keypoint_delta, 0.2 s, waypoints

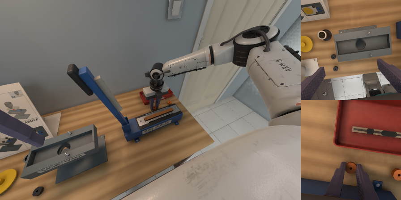R 24 497 400, -3 100 3, 91 2 41, 26. L -338 247 66, 0 100 0, 91 0 41, 128. Base. Head -24 47. Camera 518, 0 73 68, 100 0 0

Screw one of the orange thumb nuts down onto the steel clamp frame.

R500498500523501510477499490 B500500500 E499499
